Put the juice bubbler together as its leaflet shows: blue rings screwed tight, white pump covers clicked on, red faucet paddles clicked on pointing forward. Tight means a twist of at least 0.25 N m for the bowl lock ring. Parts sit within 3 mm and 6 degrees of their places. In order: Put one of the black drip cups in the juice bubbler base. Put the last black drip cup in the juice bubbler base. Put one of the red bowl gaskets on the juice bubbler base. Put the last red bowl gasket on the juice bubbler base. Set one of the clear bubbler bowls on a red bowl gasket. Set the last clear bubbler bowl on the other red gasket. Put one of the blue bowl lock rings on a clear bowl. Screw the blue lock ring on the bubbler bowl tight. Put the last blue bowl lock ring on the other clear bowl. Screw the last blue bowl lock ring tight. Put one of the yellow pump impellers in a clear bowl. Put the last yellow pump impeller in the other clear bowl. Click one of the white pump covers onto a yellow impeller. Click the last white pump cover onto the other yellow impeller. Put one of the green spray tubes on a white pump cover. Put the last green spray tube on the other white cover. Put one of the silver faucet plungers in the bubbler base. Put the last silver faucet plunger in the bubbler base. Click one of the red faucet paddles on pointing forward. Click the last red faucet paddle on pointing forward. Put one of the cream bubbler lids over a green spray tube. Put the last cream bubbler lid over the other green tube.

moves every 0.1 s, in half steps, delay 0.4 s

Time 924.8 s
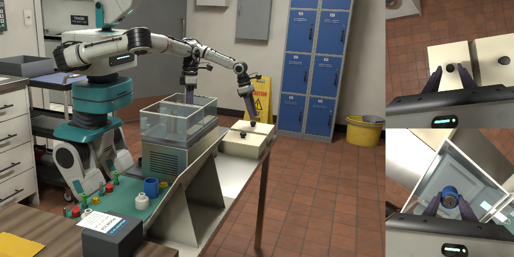C519 R502621656500600500489500401052e454536600 L588646731531594486460500408050e499561765

R500500500502558499500
R500500500502546499500
R500498500502536499500
R501498502502528499500
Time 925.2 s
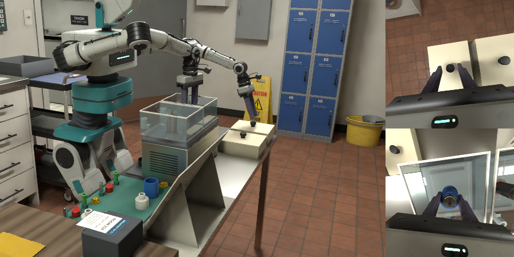C519 R502621656500600500426500432052e454532602 L588646731532594486460500408050e499561765

R500498500502518499500
hold
hold
hold
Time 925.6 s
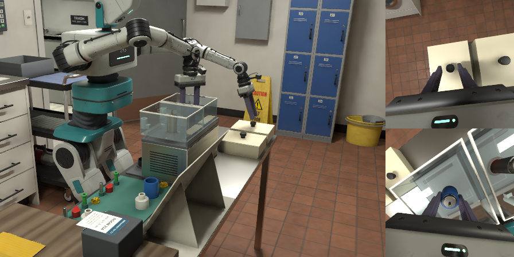C519 R502621656500600500409500459052e453530603 L588646731531594486460500408050e499561765

hold
R500498500500504500515
R500498500500504500514
hold
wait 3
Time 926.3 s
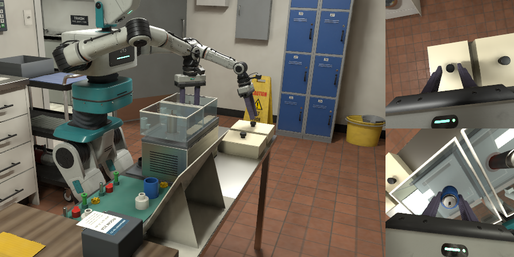C519 R502621656500600500408500462052e453530603 L588646731531594486460500408050e499561765

hold
hold
R500476500
R500446500500500500506
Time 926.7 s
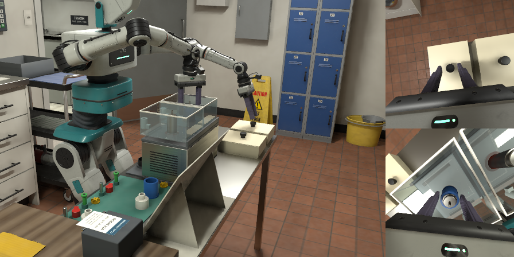C519 R502621656500600500407500463066e453530603 L588646731532594486460500408050e499561765

R501414497502496499500e481460497
R500396489500492500500e476452495
R499392472500488500500e474458485
R499406452500486500500e473468473
R500438426501484502500e472482456
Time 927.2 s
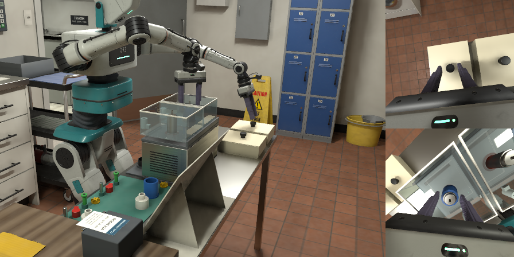C519 R502613656500600500407500463066e451525602 L588646731531594486460500408050e499561765

R500470404501484502500
R490496391498484501500
R478508385498484501500
R467512385500482500500e449508418
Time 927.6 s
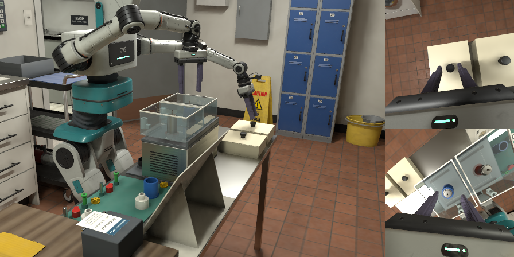C519 R502590645501600501412501453072e444518596 L588646731532594486460500408050e499561765

R459512387498482501500e440508422
R452512390498482501500e434514424
R446514392498480501500e431518427
R445514393498480501500e427520434
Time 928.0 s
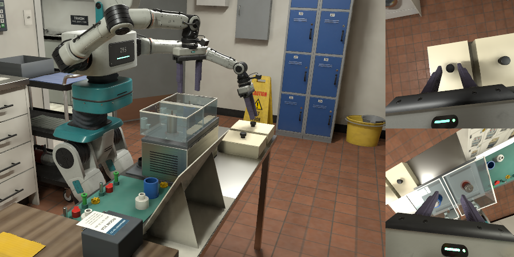C519 R497591621500600501419501442072e435520578 L588646731531594486460500408050e499561765

R444518396499482503500e423526440
R443532400499482503500e427534447
R447548408498480501500e432540453
R453570418498480501500e441546460
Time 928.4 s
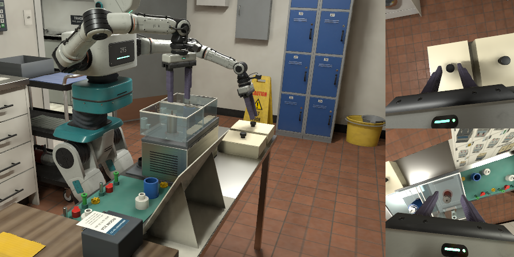C519 R486593596501600501428501430072e419523561 L588646731531594486460500408050e499561765

R461588430501482502500e454546470
R468602446501484502500e466544478
R475608458498484501500
R483614470497482499500
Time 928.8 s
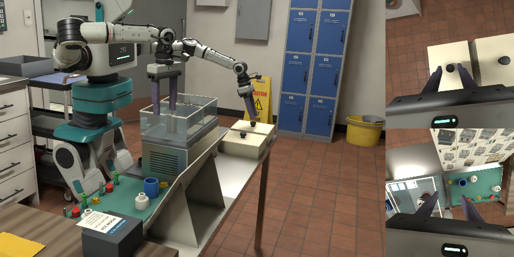C519 R475604576501600500440501420072e404532550 L588646731532594486460500408050e499561765

R489616479499484498500
R492610486500486500500e514538496
R497596493500488500500e514536498
R498570496499492498500e513538499
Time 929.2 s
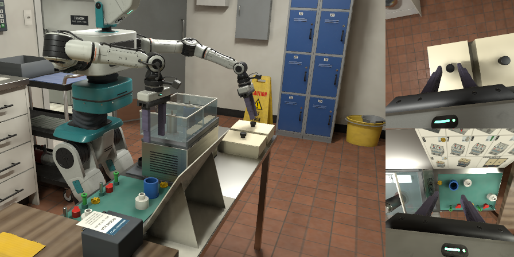C519 R469628566500600501451501413072e399543546 L588646731532594486460500408050e499561765

R499544498499496498500e504528498
R500522500499498498500
R500510500
hold
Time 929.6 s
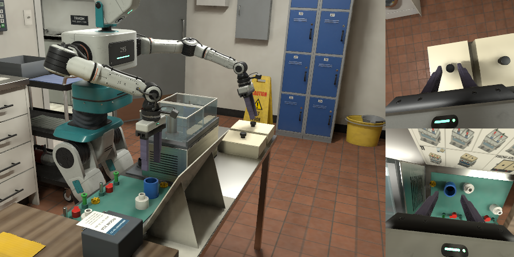C519 R468648564499600501458501409072e402552545 L588646731531594486460500408050e499561765

hold
hold
R502516499500510500500
R502534499498518501500
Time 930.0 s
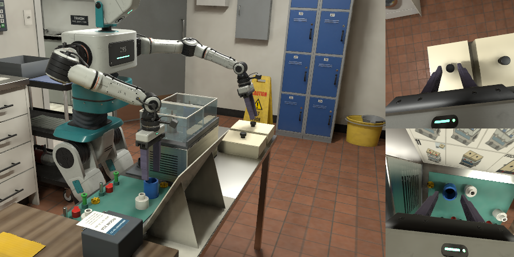C519 R468652564500600501460501408072e402553545 L588646731531594486460500408050e499561765

R500550500498518501500
R501554502500512500500
R500542500499506498500
R500526500499502498500
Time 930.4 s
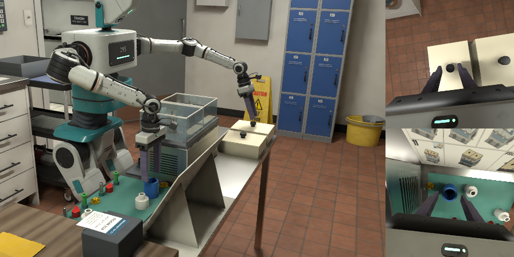C519 R468656564500600500453500412072e403555546 L588646731532594486460500408050e499561765

R500514500
R500508500
hold
hold
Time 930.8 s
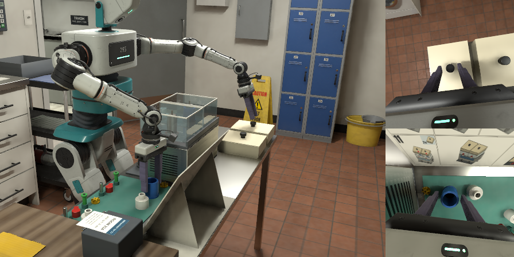C519 R468665564500600500448500414072e406559546 L588646731532594486460500408050e499561765

R500500500500500500468
hold
hold
hold
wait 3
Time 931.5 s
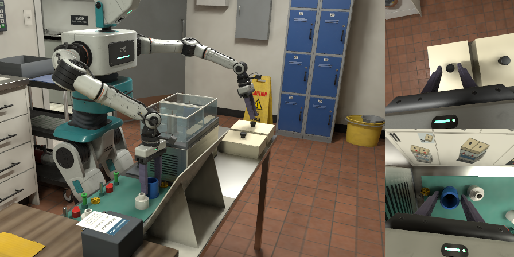C519 R468666564500600500448500414072e406559546 L588646731531594486460500408050e499561765

hold
R500474500500484500500
R500446500500466500500e486472497
R501424502500444500500e481466495
R499414503501424502500e479462496
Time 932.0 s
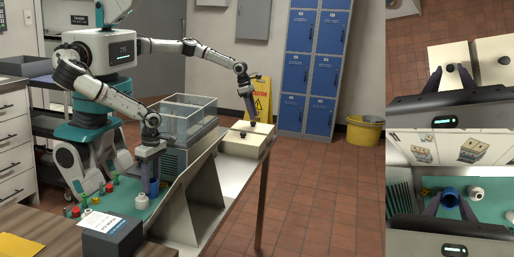C519 R468666564500600500450500414052e406559546 L588646731531594486460500408050e499561765

R500408504501414502500
R503408507500410500500
R503412507498408501500
R504416509498408501500
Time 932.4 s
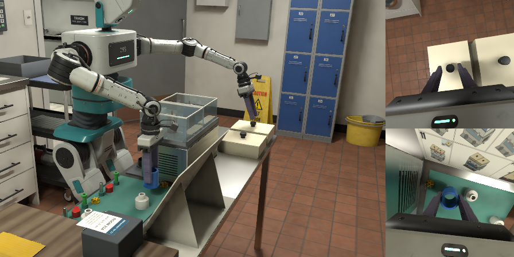C519 R468651564501600500487500401052e402553545 L588646731531594486460500408050e499561765

R503418512501408502500e495470504
R504420514501408502500
R505422517500410500500
R507426521500410500500
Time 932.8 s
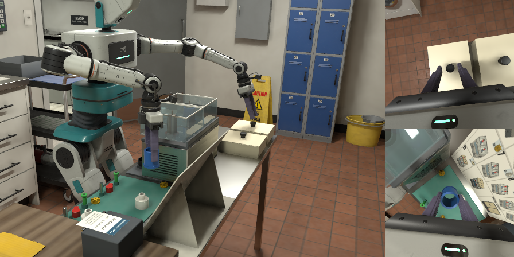C519 R469629566501600500561499420052e398547545 L588646731531594486460500408050e499561765

R508426523500408500500e512474508
R509428526500408500500e518468512
R513432534500408500500
R513436540500408500500
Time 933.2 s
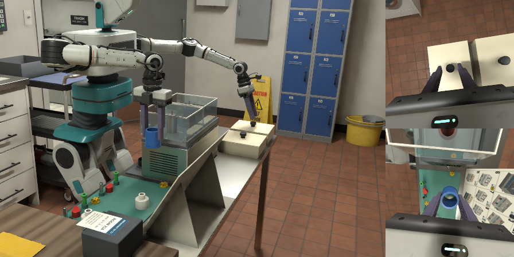C519 R470614570501600500595499470052e398542546 L588646731531594486460500408050e499561765

R515442550500410500500
R519450559500410500500e539476520
R523464567500408500500e545476524
R523474573500408500500e551484526
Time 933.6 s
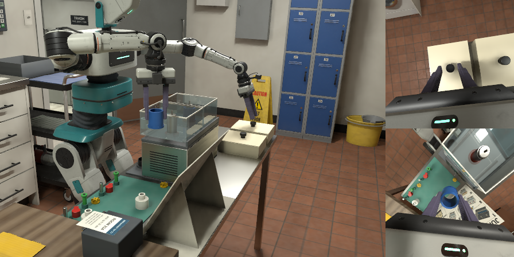C519 R472598577500600500592500539052e402536549 L588646731531594486460500408050e499561765

R526484580500410500500e556490528
R528492584502410499500e560494533
R527504586502410499500e561502535
R525516583502414499500e560506537
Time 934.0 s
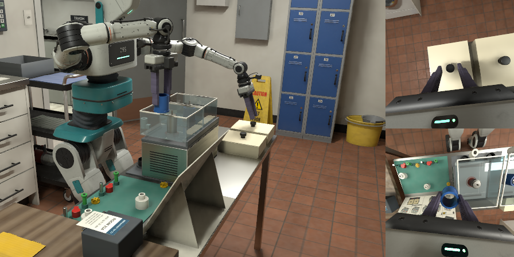C519 R477589594500600500538500593052e412531554 L588646731532594486460500408050e499561765

R521538563500426500500e546516526
R513554540502442499500e532526512
R505552517502468499500
R502538504
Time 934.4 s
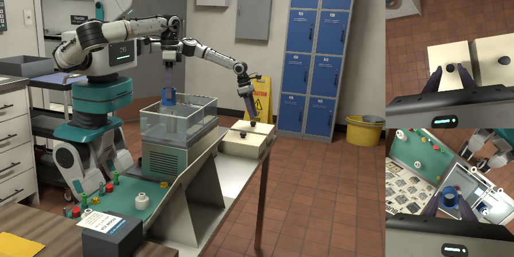C519 R483591612499600500472500596052e426531562 L588646731531594486460500408050e499561765

R500522500
R499510498
R499504498
R500502500
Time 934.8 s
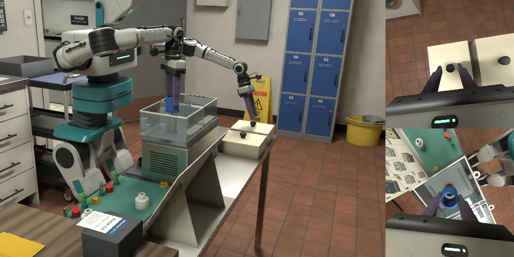C519 R484601615499600500453500588052e431536563 L588646731532594486460500408050e499561765

hold
hold
hold
hold
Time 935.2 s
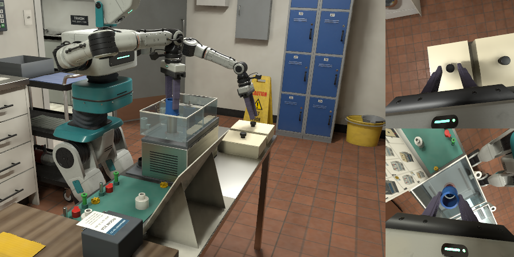C519 R484602615500600500454500589052e431537563 L588646731531594486460500408050e499561765

R500502500
R501504502
R498508501
R500510500
R500510500
R500510500
R500512500
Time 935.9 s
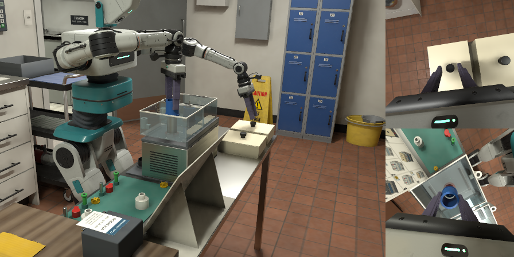C519 R484604615499600500454500589052e431537563 L588646731531594486460500408050e499561765

R500508500
hold
R500500500
hold
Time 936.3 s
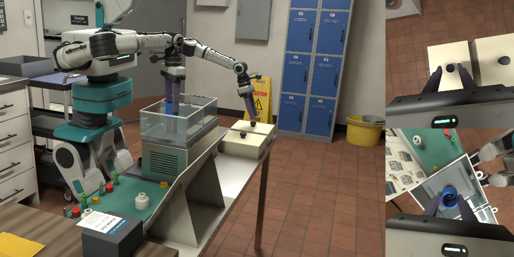C519 R484606615500600500454500589052e431539562 L588646731531594486460500408050e499561765

hold
R500516500
R500532500
R500542500e504514500
R500546500e501514497
R498540501
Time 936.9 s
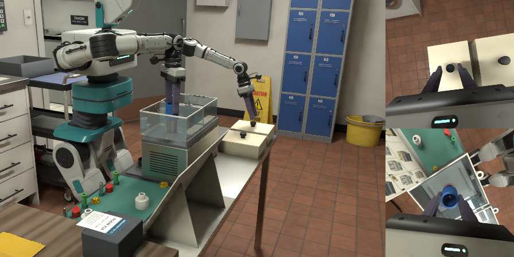C519 R484609615499600500454500589052e431540562 L588646731532594486460500408050e499561765

R500530500
R500518500
R500508500
hold
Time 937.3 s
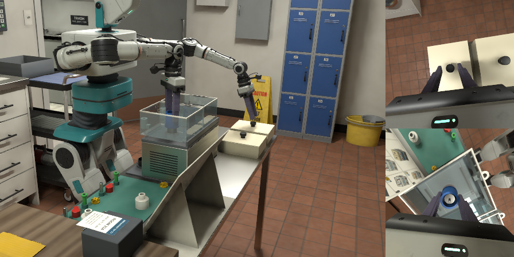C519 R484617615499600500454500589052e432543562 L588646731531594486460500408050e499561765

R500504500
hold
hold
R500504500500544500500
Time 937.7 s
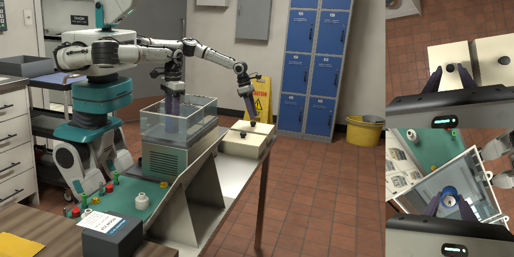C519 R484619615500600500454500589052e432544562 L588646731532594486460500408050e499561765

R500504500500590500500e502492504
R500504500500606500500
R500504500500608500500
R500504500500608500500e502488505
R500504500498608501500
R500504500498608501500
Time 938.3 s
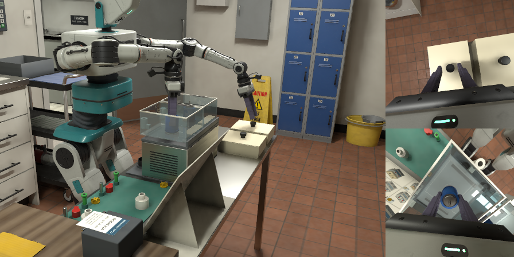C519 R484619616500600500515500599052e432543562 L588646731532594486460500408050e499561765

R499504498498608501500e499488503
R499504498498608501500
R499504498498608501500
R499504498499608503500e503486507
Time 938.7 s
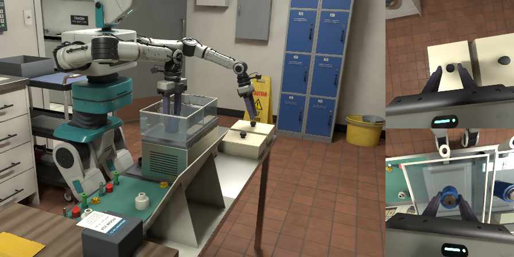C519 R484619616500600500582500557052e432541563 L588646731532594486460500408050e499561765

R499504498499608503500
R499504498499608503500
R499504498499608503500e501484506
R497504499501608502500
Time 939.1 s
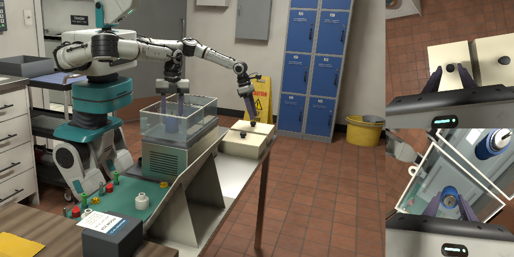C519 R484619616500600500599500489052e432538563 L588646731532594486460500408050e499561765

R497504499501608502500
R497504499501606502500e501484508
R497504499501606502500
R497504499501608502500
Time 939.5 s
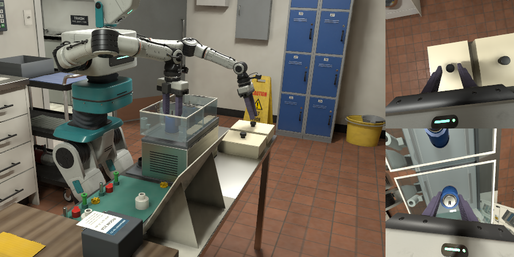C519 R484619616501600500560500420052e432535564 L588646731532594486460500408050e499561765

R497504499501608502500e501486508
R497504499501608502500
R498504501501608502500e500480511
R498504501501606502500
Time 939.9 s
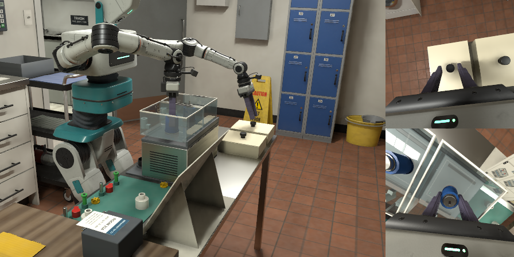C519 R484620615500600500472500404052e432532566 L588646731532594486460500408050e499561765

R498504501501606502500
R498504501500606500500e499478513
R498504501500608500500
R498504501500608500500e500476515
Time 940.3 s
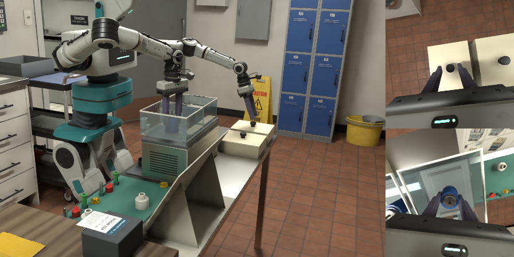C519 R484620615500600500411500454052e432528568 L588646731532594486460500408050e499561765

R498504501500600500500
R500504500500562500500
hold
hold
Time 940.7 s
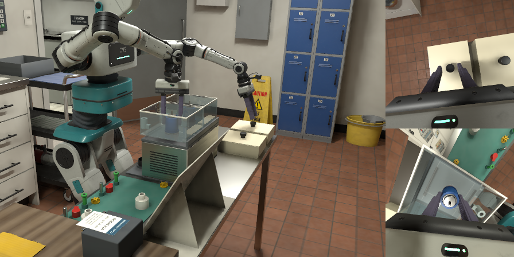C519 R484620615500600500403500524052e432523571 L588646731532594486460500408050e499561765

hold
R500500500500500500500
hold
hold
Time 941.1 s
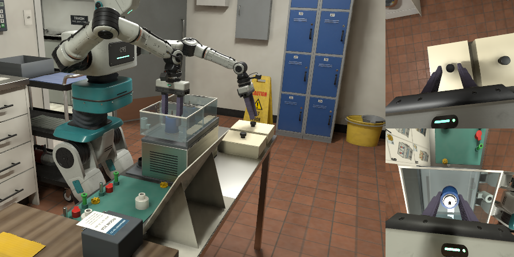C519 R484620615500600500413500550052e432521572 L588646731531594486460500408050e499561765

hold
R500500500500500500514
R500500500500500500511
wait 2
R500500500500482500500
R500502500500440500500
R500504500500408500500
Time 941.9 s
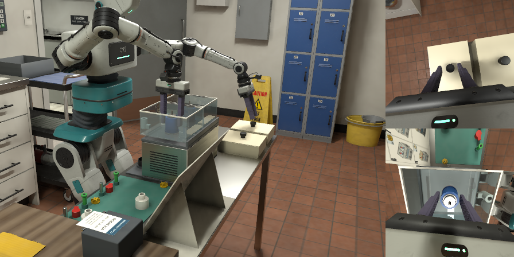C519 R484620615500600500413500550063e431521572 L588646731532594486460500408050e499561765

R501502502502396499500e501522487
R500500500502394499500
R500500500500394500500
R500500500500394500500e503518492
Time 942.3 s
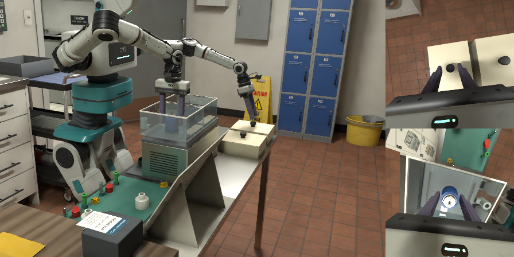C519 R484620615500600500400500502063e432525570 L588646731531594486460500408050e499561765

R500500500500394500500
R500500500500394500500
R500502500500392500500e502516495
R500502500500394500500
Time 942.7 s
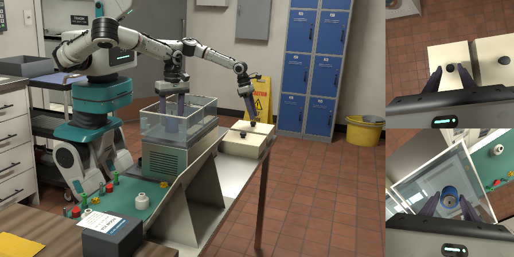C519 R484620615500600500430500429063e431529567 L588646731531594486460500408050e499561765

R500500500500394500500
R500500500500394500500e503514497
R500500500500394500500
R500500500500394500500
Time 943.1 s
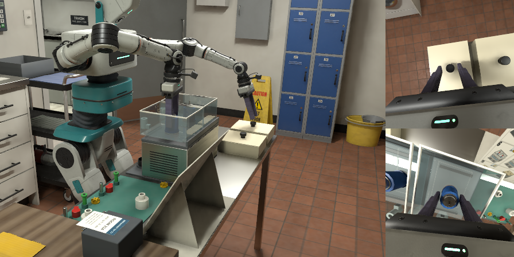C519 R484620615500600500504500400063e432533565 L588646731531594486460500408050e499561765

R500500500500394500500e500512496
R500500500500394500500
R500500500500394500500
R500500500500394500500e501510497
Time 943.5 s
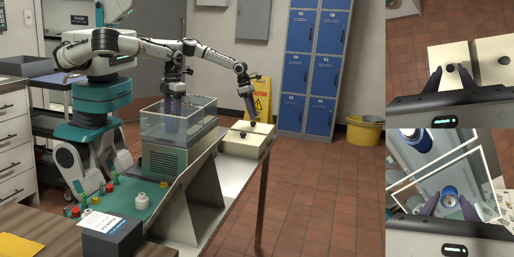C519 R484620615499600500568501427063e432537564 L588646731532594486460500408050e499561765

R500500500502394499500
R500500500502392499500e498508496
R500500500500392500500
R500500500499394498500
